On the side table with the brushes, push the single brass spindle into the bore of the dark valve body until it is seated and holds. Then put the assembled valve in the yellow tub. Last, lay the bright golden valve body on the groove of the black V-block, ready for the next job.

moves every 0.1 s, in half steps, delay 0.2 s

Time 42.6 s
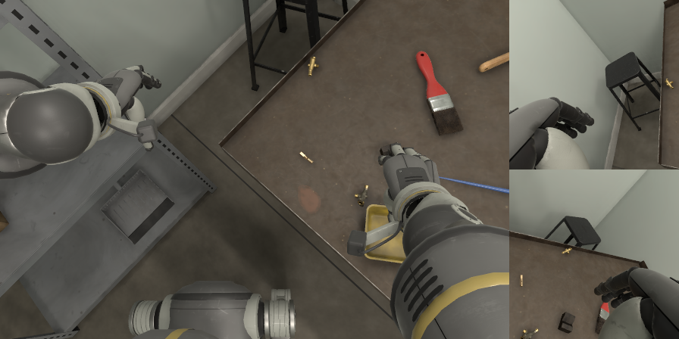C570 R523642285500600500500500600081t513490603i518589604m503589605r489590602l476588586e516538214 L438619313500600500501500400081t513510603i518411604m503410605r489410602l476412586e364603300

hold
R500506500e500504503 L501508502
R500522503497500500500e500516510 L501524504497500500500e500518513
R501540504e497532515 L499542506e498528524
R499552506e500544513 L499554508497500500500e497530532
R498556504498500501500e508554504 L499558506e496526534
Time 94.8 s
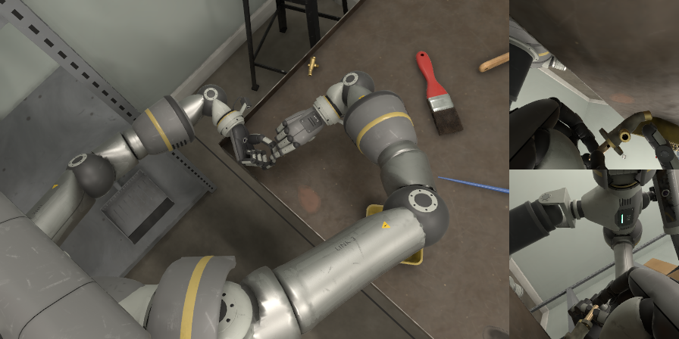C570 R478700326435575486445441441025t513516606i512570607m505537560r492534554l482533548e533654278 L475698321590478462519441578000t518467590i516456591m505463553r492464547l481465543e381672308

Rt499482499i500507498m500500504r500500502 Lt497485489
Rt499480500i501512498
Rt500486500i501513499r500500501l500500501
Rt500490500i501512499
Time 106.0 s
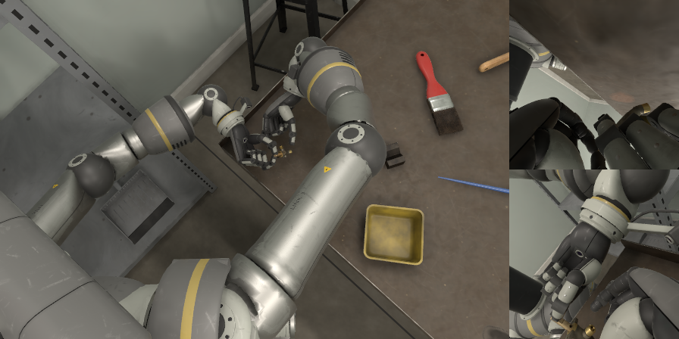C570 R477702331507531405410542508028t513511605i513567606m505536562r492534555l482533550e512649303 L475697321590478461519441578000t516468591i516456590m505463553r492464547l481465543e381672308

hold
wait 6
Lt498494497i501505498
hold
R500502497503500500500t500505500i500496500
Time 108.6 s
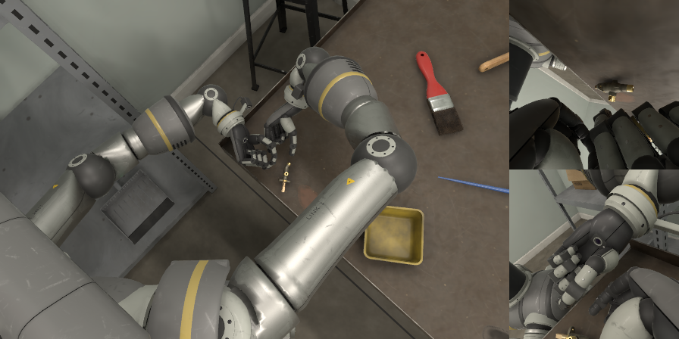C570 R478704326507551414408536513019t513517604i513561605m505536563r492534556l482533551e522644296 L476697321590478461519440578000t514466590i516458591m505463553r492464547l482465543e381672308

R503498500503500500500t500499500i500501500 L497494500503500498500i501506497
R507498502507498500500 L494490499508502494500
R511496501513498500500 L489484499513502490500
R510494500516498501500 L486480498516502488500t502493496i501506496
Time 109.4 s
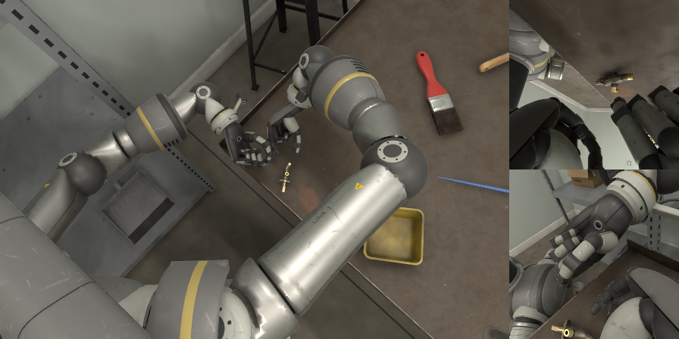C570 R481704327508560421407534516020t513516604i513562605m505536563r492534556l482533551e525642292 L472693320586474456514429569000t514466590i516458591m505463553r492464547l481465543e375672309

R503498490527496502500 L478482504527508479500
R499500488526496500500 L478482507527508479500
R499502488526496500500 L478484507526508478500
R499502488526496500500 L478484504526506478500
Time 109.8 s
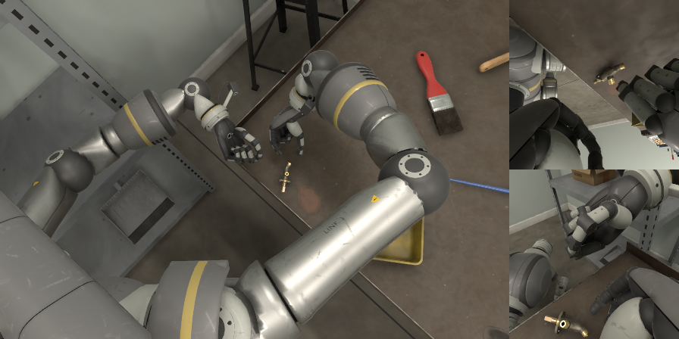C570 R482704326510575434406529519020t513516604i513562605m505536563r492534556l482533551e531640286 L468688321579471447505416554000t514466590i516458591m505463553r492464547l481465543e369670311

R499502488525496503500 L480484503524506479500
R497500490525496503500 L479484506525508480500
R499502488526496500500 L483486508527510479500
R499502488526496500500 L487490510527510479500
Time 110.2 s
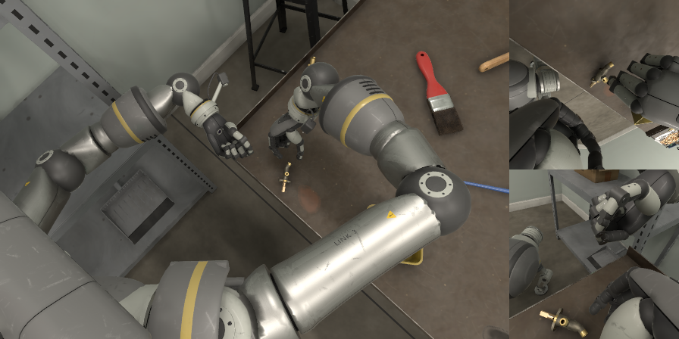C570 R482704324511586450405524521020t513516604i513562605m505536563r492534556l482533551e536638279 L463684321572470437493407536000t514466590i516458591m505463553r492464547l481465543e364670311

R499502488524496502500 L492492509525510480500
R499502488524496502500 L493492510525510480500
R499502488527494502500 L493492508525510480500
R499502488527494502500 L493490508527510479500
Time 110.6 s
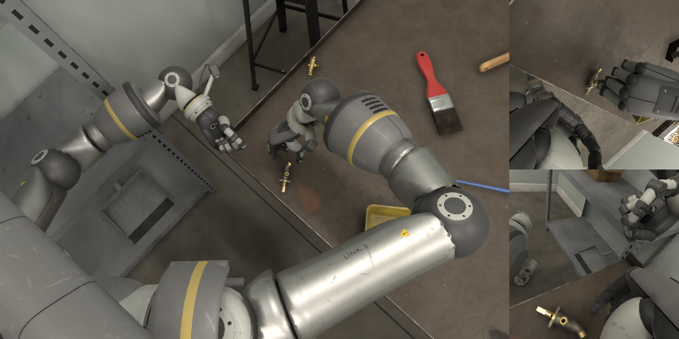C570 R481705322511594468405519523020t513516604i513562605m505536563r492534556l482533551e540637271 L459682323562473426480404518000t514466590i516458591m505463553r492464547l481465543e363669311

R499504488526496500500 L492490509527510479500
R496506488526496500500 L493492510525510480500e496490505
R494506489525496503500 L495492509525510480500
R494506489525496503500 L497492510525510480500
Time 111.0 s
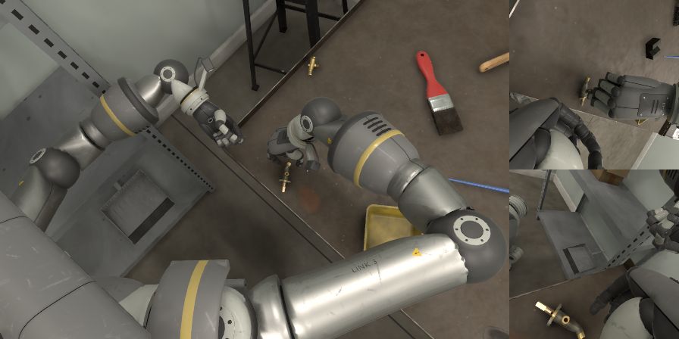C570 R481706320511599487404514522020t513516604i513562605m505536563r492534556l482533551e543636263 L457680324552481417466406501000t514466590i516458591m505463553r492464547l481465543e363668311

R496508488526496500500 L499496508525510480500
R496508488526496500500 L502496509527512482500
R496506488526496500500 L503498508527512482500
R496506488527496502500 L503498508527512482500
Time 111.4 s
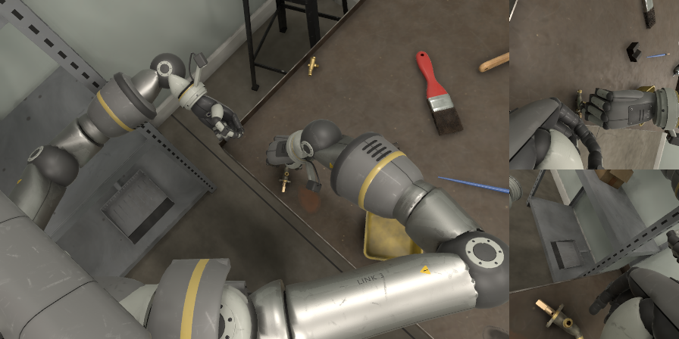C570 R480707318510599507403509521020t513516604i513562605m505536563r492534556l482533551e545636256 L456679326544490411452413486000t514466590i516458591m505463553r492464547l481465543e363667312

R493506488524496502500 L505498506525512483500
R494506489521496501500 L505496506523512485500
R497506492520496503500 L502498506519510485500
R497504492517498502500 L501500504516508488500
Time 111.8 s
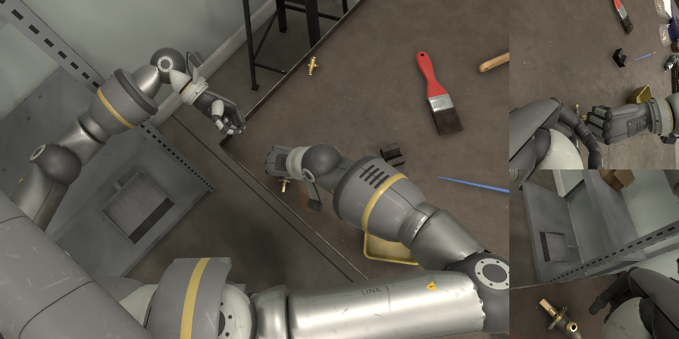C570 R479708317509597524402504520020t513516604i513562605m505536563r492534556l482533551e546635250 L456679327536502407441423476000t514466590i516458591m505463553r492464547l481465543e365666313

R498504494513498500500 L502500503513506490500
R499502496508498501500 L502498503510504493500
hold
hold
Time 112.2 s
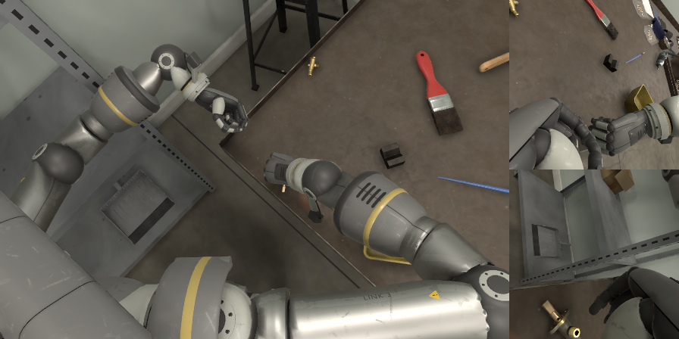C570 R478709315507592538402500518020t513516604i513562605m505536563r492534556l482533551e546635246 L457679328529512405431434470000t514466590i516458591m505463553r492464547l481465543e367666313

hold
R500506500
R498512501
R498518501
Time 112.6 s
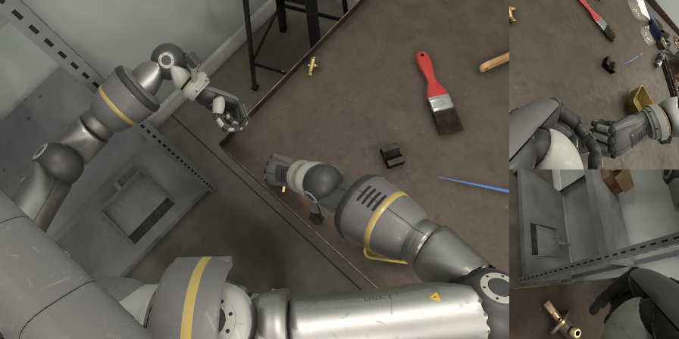C570 R478709315506592539402500517020t513516604i513562605m505536563r492534556l482533551e547635245 L457679329529514405430435469000t514466590i516458591m505463553r492464547l481465543e367666313

R500520500
R499520498
R499518498
R500516500
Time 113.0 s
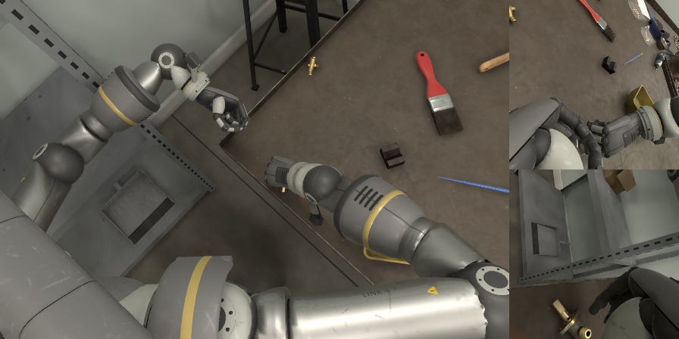C570 R478713315506592539402499517020t513516604i513562605m505536563r492534556l482533551e546636247 L457679329529514405430435470000t514466590i516458591m505463553r492464547l481465543e367666313

R501514502
hold
hold
hold
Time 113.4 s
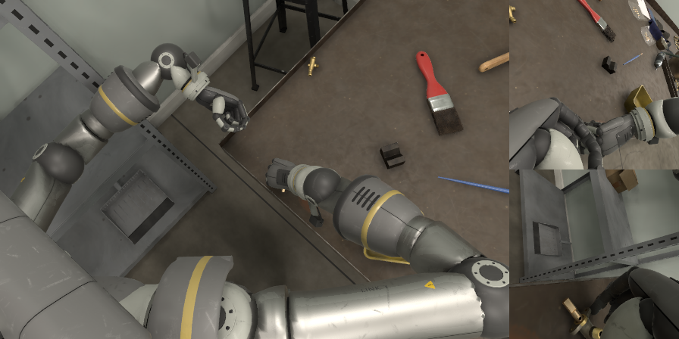C570 R478716315506592539402500517020t513516604i513562605m505536563r492534556l482533551e546637249 L457679329529514405430435470000t514466590i516458591m505463553r492464547l481465543e367666313

Rt500503500i500497500
Rt500505500i500495500
hold
Rt500504500i500495500
Rt500503500i500495500
Rt500503500i500495500
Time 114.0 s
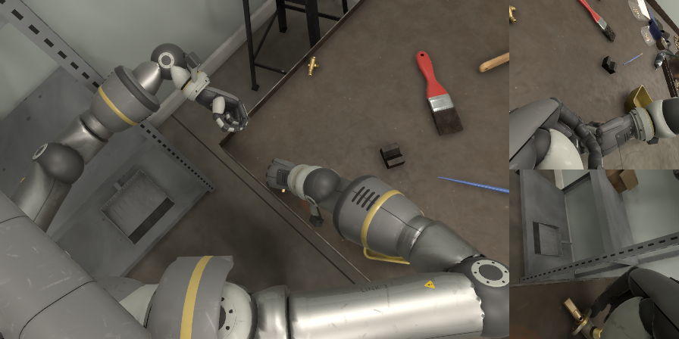C570 R478716315506592539402500517014t513521604i513558605m505536563r492534556l482533551e546637249 L457679329529514405430435470000t514466590i516458591m505463553r492464547l481465543e367666313

Rt500504500i500495500
Ri500495500
Rt500504500i500495500
Rt500504500i501495500
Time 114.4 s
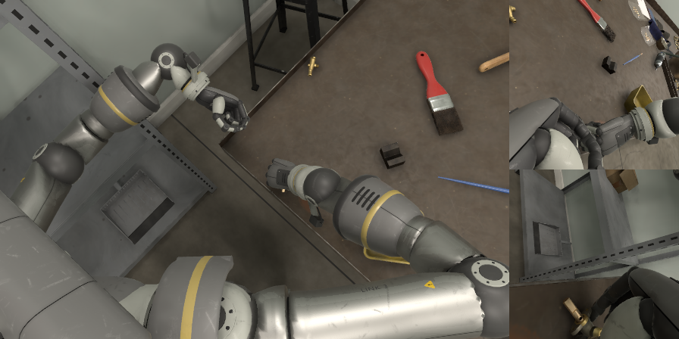C570 R478716315506592539402500517007t513524604i513552606m505536563r492534556l482533551e546637249 L457679329529514405430435470000t514466590i516458591m505463553r492464547l481465543e367666313

Rt500504500i500498500
Rt500503499i501495498r500500499l500500499
Rt501509497i502489496m500500498r500500498l500500498
R500502500t501514495i502484494m500500497r500500497l501500498
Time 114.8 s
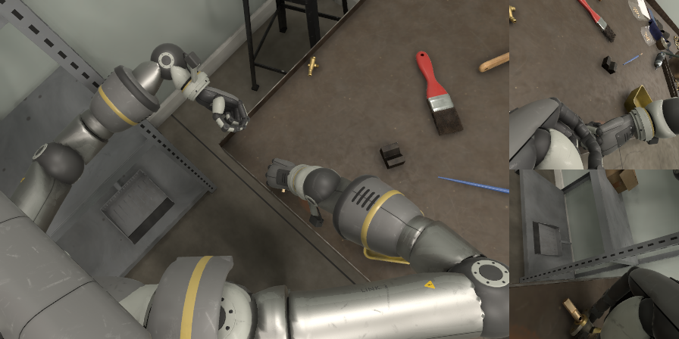C570 R478716315506592539402500517004t513526605i513549606m505536563r492534556l482533551e546637249 L457679329529514405430435470000t514466590i516458591m505463553r492464547l481465543e367666313

Rt501515495i502486494l501500498
Ri503485494m500500497r500500498l501500498
Rm500500497r500500498l500500498
Rt502515495r500500498l500500498
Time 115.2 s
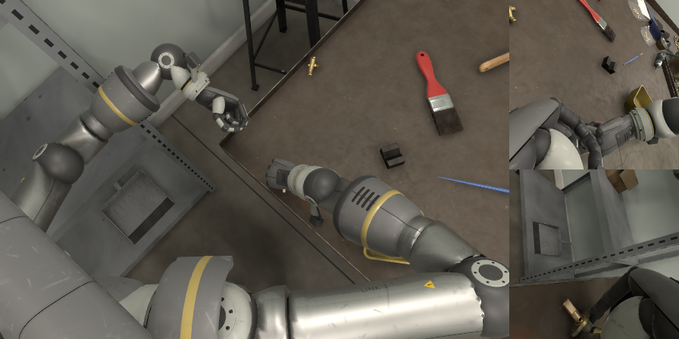C570 R478717315506592539402500517002t513527604i513547605m505536560r492533553l483533548e546637249 L457679329529514405430435470000t514466590i516458591m505463553r492464547l481465543e367666313

Rm500500497r500500498l500500498
Lt503494498i500502500
Rm500500497r500500498l500501498 Lt518485498i498485509m500504510r500502503l500501501
Lt531475493i499452509m499489540r500502526l502504512
Lt534466484i505431493m498447551r496475551l497493536
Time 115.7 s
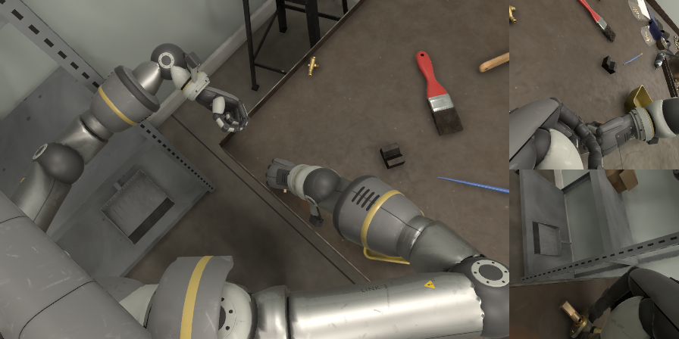C570 R478716315506592539402499517002t512527604i515547605m505537556r492533550l482533545e546637249 L457679329529514405430435470000t514466590i516458591m505463553r492464547l481465543e367666313

Rt503515495m500501498r499501499l500501499 Lt521465477i507443484m499408522r492428541l488458542
Lt504469476i507471484m500422497r491413508l482430516
Lt494479483i504492494m500460483r497438484l487440494
Ri501486494r500501499l500501499 Lt496490491i501501502m500492494r501480489l494473488
